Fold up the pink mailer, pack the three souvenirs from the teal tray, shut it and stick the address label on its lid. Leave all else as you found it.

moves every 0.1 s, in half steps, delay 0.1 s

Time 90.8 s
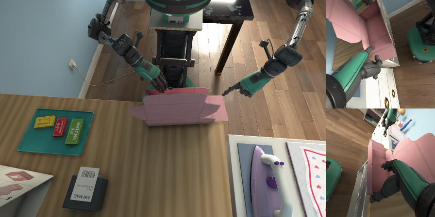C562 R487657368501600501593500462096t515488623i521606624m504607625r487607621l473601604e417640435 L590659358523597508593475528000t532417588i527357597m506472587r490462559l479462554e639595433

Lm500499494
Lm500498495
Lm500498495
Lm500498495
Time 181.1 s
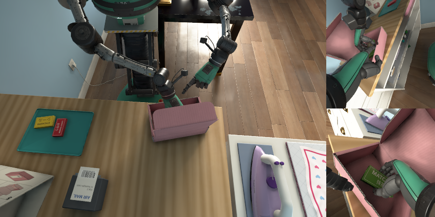C562 R515681335500600500557500418051t516513624i521578625m504579625r487579622l473574609e425615389 L541669372498600498572503569000t532417588i527356597m505460564r490463559l479462554e570624471

R498518499
hold
Rm501495499r499498499
hold
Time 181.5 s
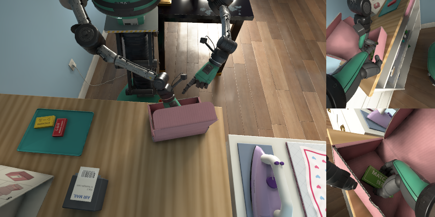C562 R515684335500600500557500418051t516513624i521578625m504579625r487579622l473574609e426616390 L541669372498600498572503569000t532417588i527356597m505460564r490463559l479462554e570624471

Rt500510499i500494499m501496499
Rt500503500i500498500m500499500r501500500
Rt500499500i500501500m499501500r501501501l500501500
Rt500499500i500502500m499502500r501502501l500502500
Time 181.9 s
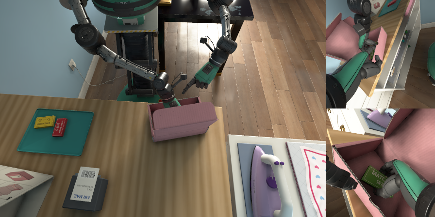C562 R515684335500600500557500418052t516512624i521578625m504579625r487579621l473574609e426616390 L541669372498600498572503569000t532417588i527356597m505460564r490463559l479462554e569624471

Rt500499500i500502500m500502500r500502500l500503500
Rt500498500i500502500m500502500r500503500l500503500
Rt500495500i500506500m500506500r500506500l500507500
Rt500494500i500507500m500507500r500508500l500511500
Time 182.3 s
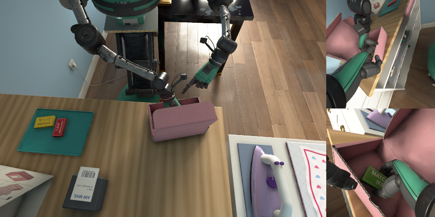C562 R515684335500600500557500418056t516510624i521581625m504581625r488581622l473577609e426616390 L541669372498600498572503569000t532417588i527356597m505460564r490463559l479462554e569624471

Rt500496500
Rr500503500
Ri500501500
Rt499500500l500501500
R500496500
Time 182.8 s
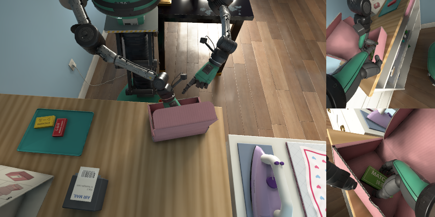C562 R515684335500600500557500418068t515504624i521588625m504588625r487589622l473588609e426616390 L541669372498600498572503569000t532417588i527356597m505460564r490463559l479462554e569624471

R499468502l500502499
R497438503t500501500
R494418506
R487414512l500499500
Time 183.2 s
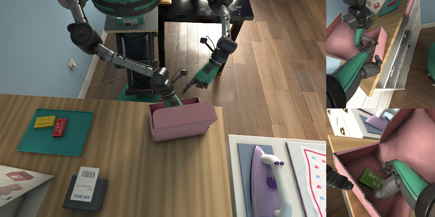C562 R515676335500600499557499418068t515505624i521588625m504588625r487589622l472590609e423614388 L541669372498600498572503569000t532417588i527356597m505460564r490463559l479462554e570624471

R463428519
R441448523
R420466527e406492483
R409476529e400494489
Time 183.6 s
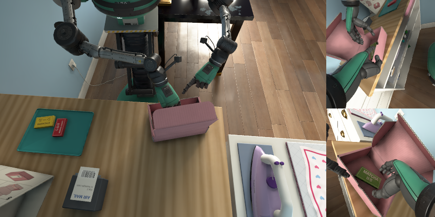C562 R506662339500600499557499418068t515505624i521588625m504588625r487589622l472589609e411610383 L541669372498600498572503569000t532417588i527356597m505460564r490463559l479462554e569624471

R401490526e396498499
R399500521502502501500e399502508
R399506515e401502515
R399508510e405500523
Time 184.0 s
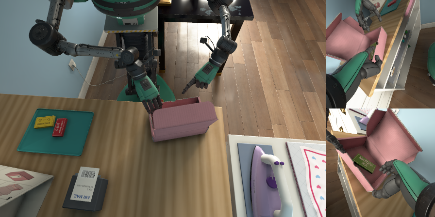C562 R485660344501600499556499417068t515505624i521588625m504588625r487589622l472589609e389609383 L541669372498600498572503569000t532417588i527356597m505460564r490463559l479462554e569624471

R399506502502496501500e407494528
R401502492502490501500e410486531
R401500479502482501500
R403496467502476501500
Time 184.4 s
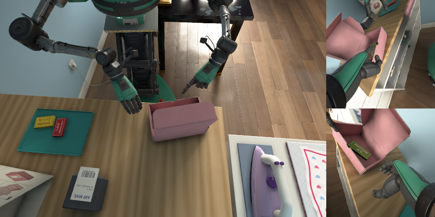C562 R464661344501600500560499420068t515505624i521588625m504588625r487589622l472589609e369608388 L541669372498600498572503569000t532417588i527356597m505460564r490463559l479462554e569624471

R405492464502474501500
R405492464499474502500
R403492463499474502500
R404494465500476500500
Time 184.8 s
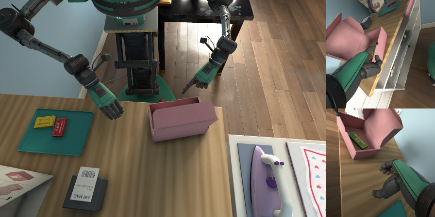C562 R443659336500600500574500433068t515505624i521588625m504588625r487589622l472589609e354604396 L541669372498600498572503569000t532417588i527356597m505460564r490463559l479462554e569624471

R404496472e461482533
R403498480500500500500
R400498489500516500500
R398502499502526501500
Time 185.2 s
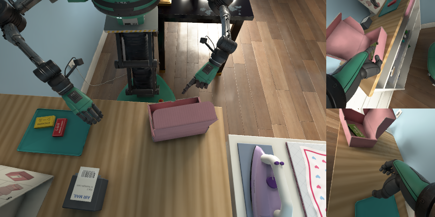C562 R419658330501600500576499435068t515505624i521588625m504588625r487589622l472589609e343600406 L541669372498600498572503569000t532417588i527356597m505460564r490463559l479462554e569624471

R397502501502532501500
R397502501500532500500
R397502501499532502500
R398500499499532502500
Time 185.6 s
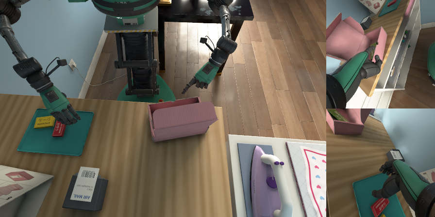C562 R397659331501600500559499419068t515505624i521588625m504588625r487589622l472589609e335597418 L541669372498600498572503569000t532417588i527356597m505460564r490463559l479462554e569624471

R398502499500532500500
R399502502500532500500
R399500502500532500500
R399502502502532501500
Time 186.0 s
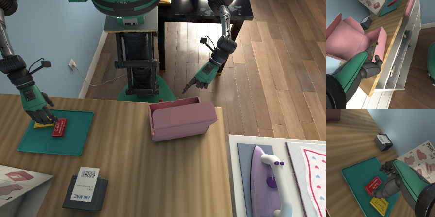C562 R378659331501600500541499409068t515505624i521588625m504588625r487589622l472589609e331595425 L541669372498600498572503569000t532417588i527356597m505460564r490463559l479462554e569624471

R402506501502530501500
R411514500500528500500
R436540500499520502500
R464560500499510502500
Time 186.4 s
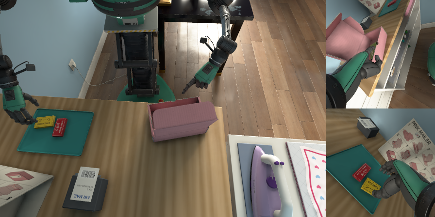C562 R358662331501600500520500402068t515505624i521588625m504588625r487589622l472589609e328592432 L541669372498600498572503569000t532417588i527356597m505460564r490463559l479462554e569624471

R487544500500504500500
hold
R500500500
hold
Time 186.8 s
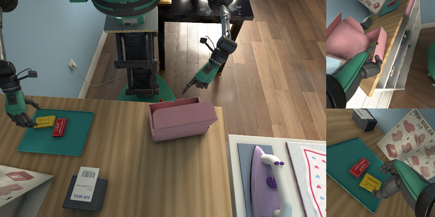C562 R355669330501600500517500401068t515505624i521588625m504588625r487589622l472589609e329594432 L541669372498600498572503569000t532417588i527356597m505460564r490463559l479462554e569624471

R500502500t500497500i500503500m500503500r500502500l500502500
R500514500t500496500i500505500m500505500r500504500l500504499
R500528500t500496500e503502492
R502536501500502500500l500503499e503506491
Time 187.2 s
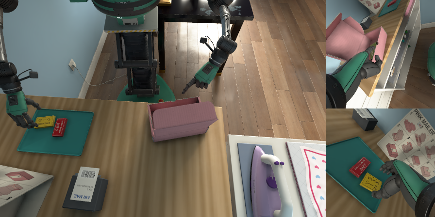C562 R355671331500600500517500401074t515502624i521592625m504592625r487592622l472591608e329595431 L541669372498600498572503569000t532417588i527356597m505460564r490463559l479462554e569624471

R503534499e504508489
R500540500e505508485
R499538497e506512489
R500536500e506514489
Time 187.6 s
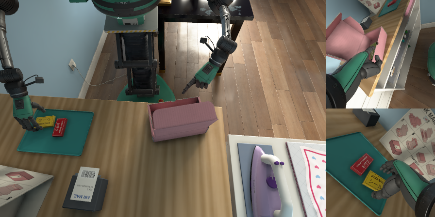C562 R355680330501600500516500401077t515501624i521593625m504593625r487593622l472595607e330597428 L541669372498600498572503569000t532417588i527356597m505460564r490463559l479462554e570624471

R501532503
R500518500
hold
hold
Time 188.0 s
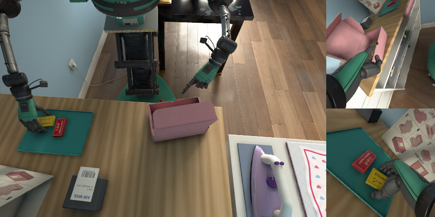C562 R356685330501600500516500401077t515501624i521593625m504593625r487593622l472595607e331598427 L541669372498600498572503569000t532417588i527356597m505460564r490463559l479462554e570624471

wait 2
Rt500503500i500497500m500497500r500498500l500498501
Rt500505500i500495500m500495500r500496500l500496502
Rt500505500i500495500m500495500r500496500l500496502
Rt500505500i500495500m500495500r500496500l500496501
Rt500505500i500495500m500495500r500495500l501494501
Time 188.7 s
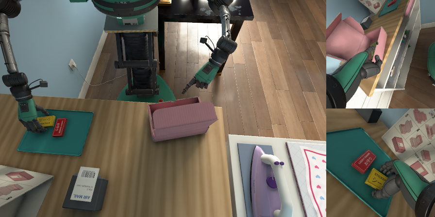C562 R356685330500600500516500401067t515506624i521588625m504588625r487589622l472590609e331598427 L541669372498600498572503569000t532417588i527356597m505460564r490463559l479462554e570624471

Rt500504500i500495500m500495500l500497500
Rt500504500i500495500m500495500r500495500l500500499
Rt500504500i500495500m500495500r500495500l499503498
Rt500504500i500495500m500495500r500495500l499503498
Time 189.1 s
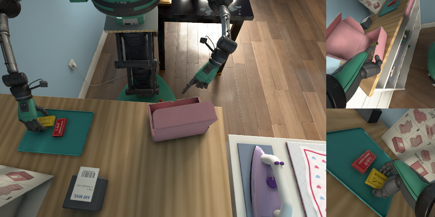C562 R356685330500600500516500401056t515511624i521582625m504582625r488583622l474582611e331598427 L541669372498600498572503569000t532417588i527356597m505460564r490463559l479462554e570624471

Rt500504500i500495500m500495500r500495500l499504498
Rt500501500i500499500m500499500r500494500l499502498
Rt500506500i500498500r500495500l499496498
Rt501512499i500496499m500499499r500499500l499493498
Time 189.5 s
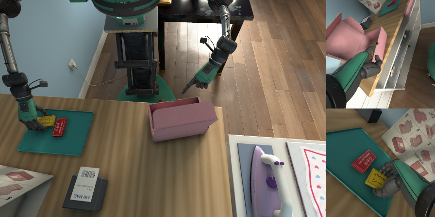C562 R356685330500600500516500401052t515511624i521579625m504578626r488578622l473583611e331598427 L541669372498600498572503569000t532417588i527356597m505460564r490463559l479462554e570624471

Rt501515498i500495499m500497499r500498499
hold
Rt500514498i500492499m500495499l500498500
Rr500498500
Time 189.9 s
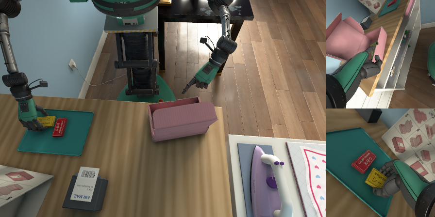C562 R355685330500600500516500401050t516514624i521579625m504579625r487578622l472576609e331598427 L541669372498600498572503569000t532417588i527356597m505460564r490463559l479462554e570624471

hold
Rt499513499
hold
hold
hold
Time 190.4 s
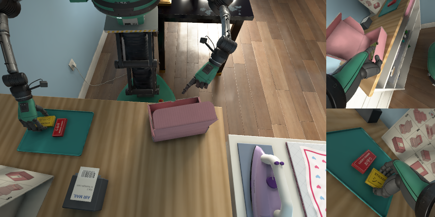C562 R356685330500600500516500401050t516513624i521579625m504578625r487578622l472575609e331598427 L541669372498600498572503569000t532417588i527356597m505460564r490463559l479462554e570624471

R500468500
R500436500
R504416501
R510414502500498500500
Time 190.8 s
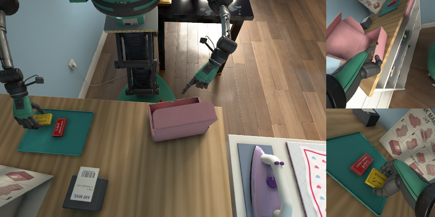C562 R356676330500600500516500401050t515513625i521578625m504578625r487578622l472575609e330596429 L540669372498600498572503569000t532417588i527356597m505460564r490463559l479462554e569624471

R533430501500490500500
R562454499500480500500
R584476498502472501500
R596486499502470501500t498514498
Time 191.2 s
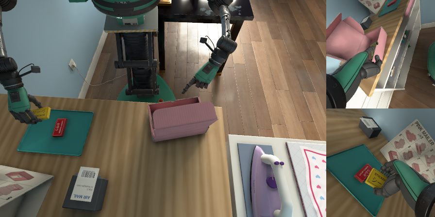C562 R367663330500600500529500404050t515513625i521578625m504578625r487578622l472575609e329593429 L541669372498600498572503569000t532417588i527356597m505460564r490463559l479462554e570624471

R602492501500468500500
R602492501500468500500e516508461
R604494501501468498500e521510454
R603492499501468498500e523510453
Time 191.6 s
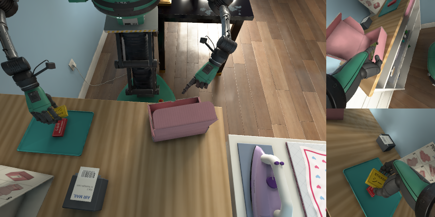C562 R387661331500600500548500412050t514513624i521578625m504578625r487578622l472575609e332595424 L541669372498600498572503569000t532417588i527356597m505460564r490463559l479462554e570624471

R603494499500466500500
R603492499500468500500
R602492501500468500500t501514499
R602492501498468499500
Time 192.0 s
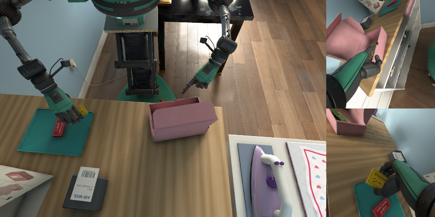C562 R409660331500600501568501427050t514513624i521578625m504578625r487578622l472575609e338598413 L541669372498600498572503569000t532417588i527356597m505460564r490463559l479462554e570624471

R603492503501472498500
R601496509501480498500e543506452
R599498519500496500500
R596502528500512500500
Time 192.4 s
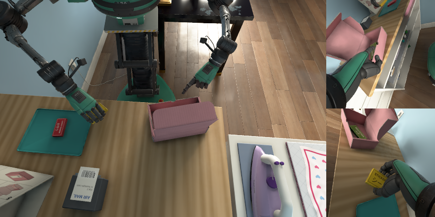C562 R430659332500600500580500440050t515513625i521578625m504578625r487578622l472575609e347601402 L541669372498600498572503569000t532417588i527356597m505460564r490463559l479462554e570624471

R596504535498522499500
R595506536498526499500
R595506536500526500500
R595506536500526500500
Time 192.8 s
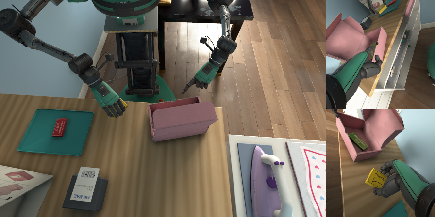C562 R453660340500600500568500426050t515513625i521578625m504578625r487578622l472575609e359605393 L541669372498600498572503569000t532417588i527356597m505460564r490463559l479462554e570624471

R597504533501524498500e572518464
R597502525499520497500
R598496510498512499500
R600494500
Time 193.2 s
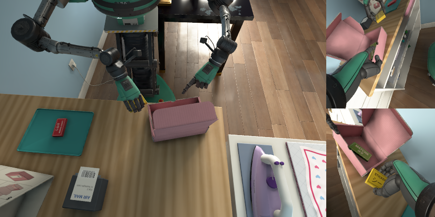C562 R472661345500600500557500418050t515513625i521578625m504578625r487578622l472575609e372608387 L541669372498600498572503569000t532417588i527356597m505460564r490463559l479462554e570624471

R601492492
R600494487e598494482
R597498478e600490489
R596502471500498500500
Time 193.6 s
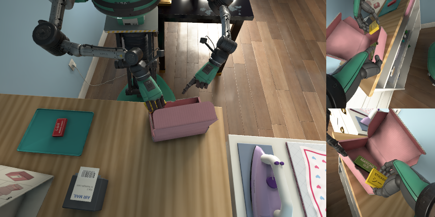C562 R496660342500600500557500418050t515513625i521578625m504578625r487578622l472575609e398608382 L541669372498600498572503569000t532417588i527356597m505460564r490463559l479462554e570624471

R591510467
R582520468
R558544474
R533566484
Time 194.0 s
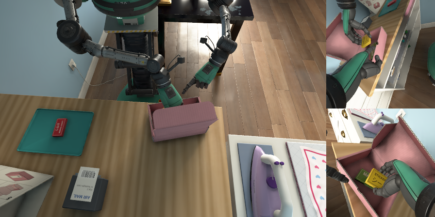C562 R513665336499600501557501418050t515513625i521578625m504578625r487578622l472575609e419609385 L541669372498600498572503569000t532417588i527356597m505460564r490463559l479462554e570624471

R512570491
R499562496
R497550497
R498536499e504508506
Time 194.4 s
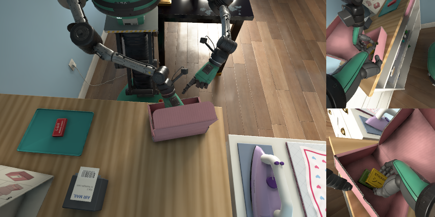C562 R515677335500600500557500418050t515513625i521578625m504578625r487578622l472575609e423613388 L541669372498600498572503569000t532417588i527356597m505460564r490463559l479462554e570624471

R499518502
R498504499
hold
hold
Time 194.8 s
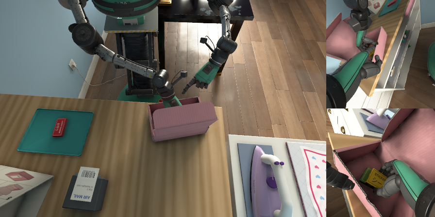C562 R515680335500600500557500418050t515513625i521578625m504578625r487578622l472575609e424614389 L541669372498600498572503569000t532417588i527356597m505460564r490463559l479462554e570624471

Rt500510499i499495500m500497500r501498500
Rt500504500i500498500m500499500r500499500
Rt500499500i500501500m500501500r500501500l500501500
Rt500499500m500501500r500501500l500502500
Rt500498500i500502500m500502500r500502500l500503500
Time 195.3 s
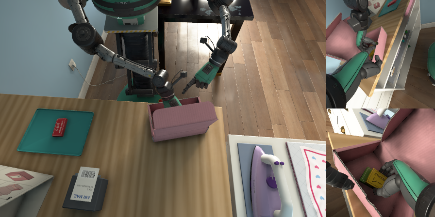C562 R515681335500600500557500418053t515511625i521580625m504579625r487579622l472575609e424614389 L541669372498600498572503569000t532417588i527356597m505460564r490463559l479462554e570624471

Rt500498500i500502500m500503500r500503500l500503500
Rt500495500i500505500m500506500r500507500l500507500
Rt500494500i500507500m500507500r500508500l501511500
Rt500496500l501508500
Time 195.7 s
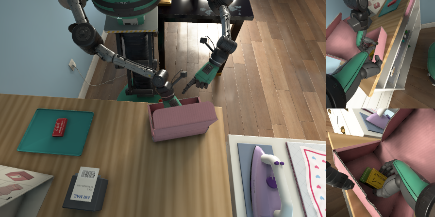C562 R515680335500600500557500418058t515509625i521582625m504583625r487583622l472580609e424614389 L541669372498600498572503569000t532417588i527356597m505460564r490463559l479462554e570624471

hold
hold
hold
R500494500
R499468502
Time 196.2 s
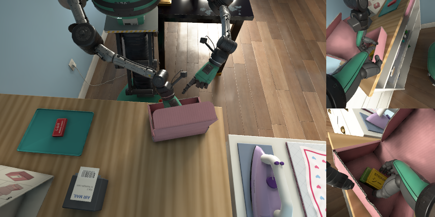C562 R515680335500600500557500418068t515505625i521588625m504588625r487588622l473588609e424614389 L541669372498600498572503569000t532417588i527356597m505460564r490463559l479462554e570624471

R497440503
R488424509
R476424515l500500501
R449442522e430480477
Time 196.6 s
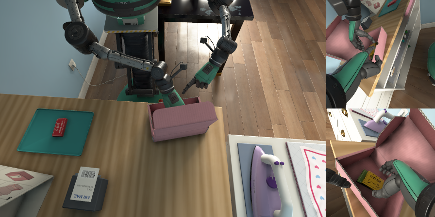C562 R513668336500600500557500418068t515505625i521588625m504588625r487588622l473588609e420611386 L541669372498600498572503569000t532417588i527356597m505460564r490463559l479462554e570624471

R424462528l500501500e408488479
R409476529l500502499e398496487
R403486527e397500497
R401496520502502501500e400502506
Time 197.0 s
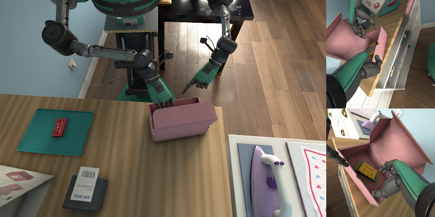C562 R495660343500600499557499418068t515505625i521588625m504588625r487588622l473589609e396608382 L541669372498600498572503569000t532417588i527356597m505460564r490463559l479462554e569624471

R401504515l500500501e402502513
R400508513l500499501e403500520
R397508508502498501500l499500500e404496525
R398504493502492501500l500501500e409488529
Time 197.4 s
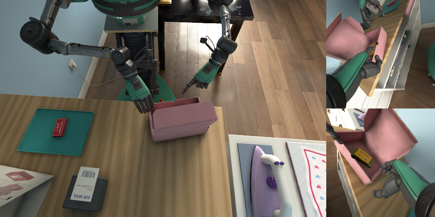C562 R473660345501600500557499418068t515505625i521588625m504588625r487588622l473589609e376608386 L541669372498600498572503569000t532417588i527356597m505460564r490463559l479462554e569624471

R401500481501484503500
R405494470500478500500
R404494465500476500500
R403494463500474500500
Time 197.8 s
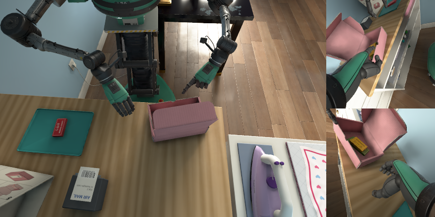C562 R455660341501600500566499425068t515505625i521588625m504588625r487588622l473591609e362606391 L541669372498600498572503569000t532417588i527356597m505460564r490463559l479462554e569624471

R405494464502474501500
R404494465502474501500
R403494467499472502500
R403496474499470502500e469486527
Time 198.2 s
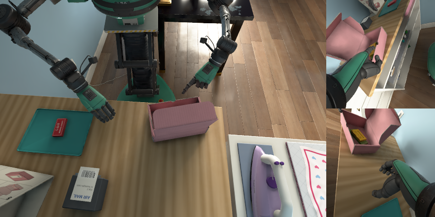C562 R432659332500600500581500442068t515505625i521588625m504588625r487588622l473591609e349601400 L541669372498600498572503569000t532417588i527356597m505460564r490463559l479462554e570624471

R402500482500468500500
R400500487500466500500
R399504491500466500500
R399502491500466500500
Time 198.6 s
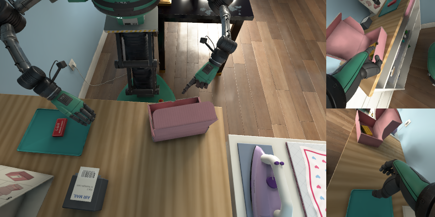C562 R411659329501600500593499462068t515505625i521588625m504588625r487588622l473591609e344600406 L541669372498600498572503569000t532417588i527356597m505460564r490463559l479462554e570624471

R399502491502464501500
R399502491501464503500
R401504492499464502500e508498490
R405508491499466502500e512496483
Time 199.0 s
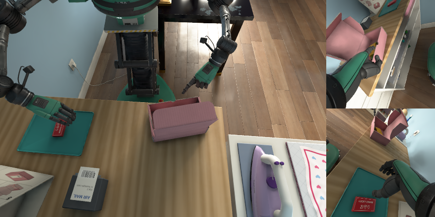C562 R389659327501600500599499488068t515505625i521588625m504588625r487588622l473591609e344601406 L541669372498600498572503569000t532417588i527356597m505460564r490463559l479462554e569624471

R414514492500470500500e520500475
R438540495502478501500
R465558496499488502500
R485546499499494502500
